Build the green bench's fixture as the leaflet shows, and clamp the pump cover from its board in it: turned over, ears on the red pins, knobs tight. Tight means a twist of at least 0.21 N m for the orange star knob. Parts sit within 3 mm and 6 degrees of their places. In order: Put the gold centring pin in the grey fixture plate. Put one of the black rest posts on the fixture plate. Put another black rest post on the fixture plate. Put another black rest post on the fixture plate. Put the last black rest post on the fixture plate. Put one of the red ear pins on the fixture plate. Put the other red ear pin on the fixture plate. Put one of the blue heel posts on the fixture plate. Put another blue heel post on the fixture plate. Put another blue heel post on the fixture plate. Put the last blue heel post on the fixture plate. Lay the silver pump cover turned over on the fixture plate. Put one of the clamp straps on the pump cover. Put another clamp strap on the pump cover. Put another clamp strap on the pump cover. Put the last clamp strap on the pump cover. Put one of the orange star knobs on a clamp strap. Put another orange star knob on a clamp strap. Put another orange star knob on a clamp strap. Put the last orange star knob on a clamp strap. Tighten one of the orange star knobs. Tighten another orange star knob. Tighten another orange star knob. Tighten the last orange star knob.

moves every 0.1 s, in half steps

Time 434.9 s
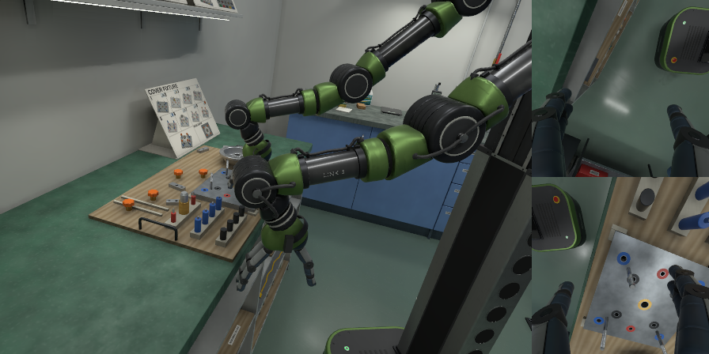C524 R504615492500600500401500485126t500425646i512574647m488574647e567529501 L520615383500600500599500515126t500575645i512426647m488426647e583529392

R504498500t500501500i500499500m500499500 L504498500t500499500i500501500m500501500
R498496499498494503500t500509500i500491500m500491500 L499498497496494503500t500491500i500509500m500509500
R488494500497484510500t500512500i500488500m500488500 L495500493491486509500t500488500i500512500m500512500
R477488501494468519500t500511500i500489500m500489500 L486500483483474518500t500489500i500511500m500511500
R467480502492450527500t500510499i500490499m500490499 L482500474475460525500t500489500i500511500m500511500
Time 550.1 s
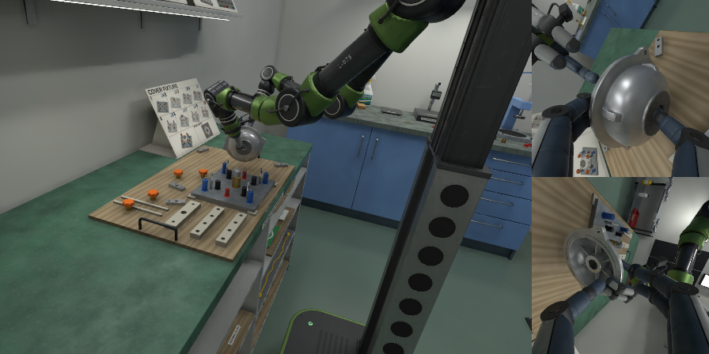C524 R497586574482540410525414456041t500470646i512528647m488528647e575556558 L488599561530554579527574439051t500542644i512473646m488474645e529543468

R527472570506514506500 L502484497493520508500
R527478563506516506500 L502480497492528510500
R522484547504512505500 L502478497490534513500
L502476497488538514500
R506492506 L502474497486542517500
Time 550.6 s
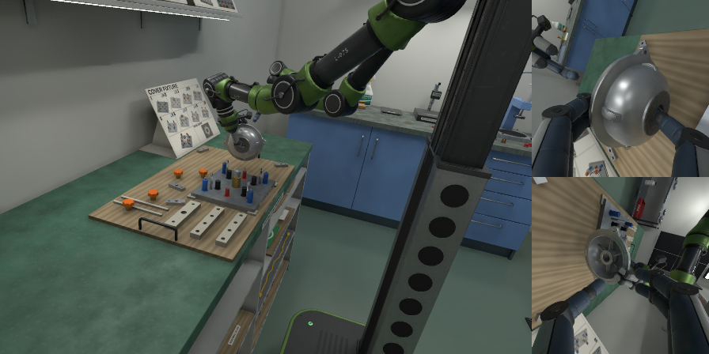C524 R501582587473543414523416451041t500470646i512528647m488528647e578556562 L489596561541562566505571430051t500542644i512473646m488474645e525537474

L503474495488544518500
R502496497 L504474493487546520500
L505474491488544521500
L508476490488544521500
L509476489488544521500
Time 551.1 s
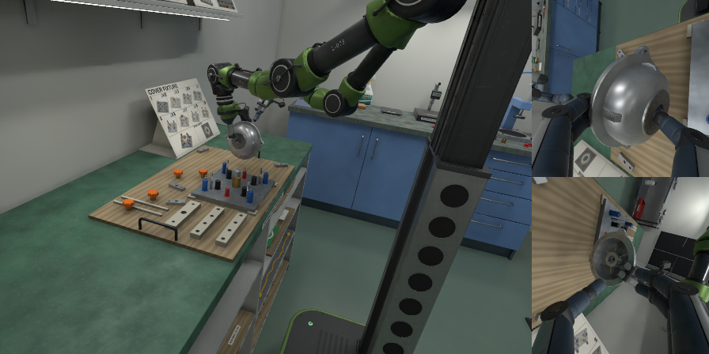C524 R501582587473543414523416451041t500470646i512528647m488528647e578556562 L490593560550574545471564429051t500542644i512473646m488474645e523528482

L507470488487544523500
L506470485489544524500
L509474484491544525500
L511478481491542525500
L512482479492542527500
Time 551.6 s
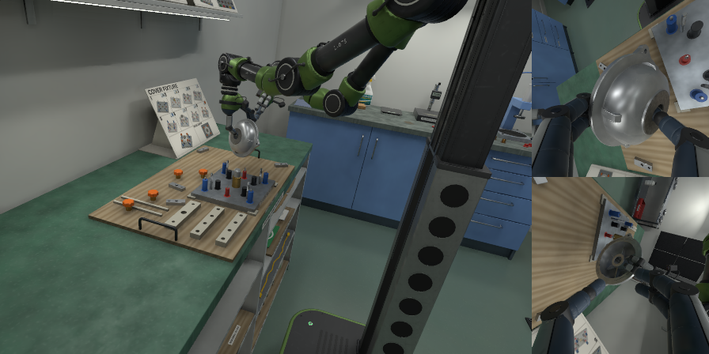C524 R501582587473543414523416451041t500470646i512528647m488528647e578556562 L491590558548584525441553438051t500542645i512473646m488474646e527527485

L511482476492542527500
L512482475493542528500
L514484471492540530500
L515486469494540531500
L514488467494540531500
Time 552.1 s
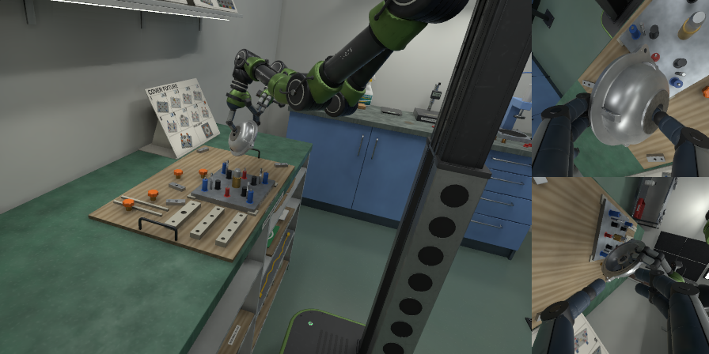C524 R501582587473543414523416451041t500470646i512528647m488528647e578556562 L493588552533594507414533461051t500541645i512473646m488473646e536536483

L513490464496540532500
L513492459497538535500
L514494455497536537500
L516496451497534537500
L515498449499534538500i500517495m500514497
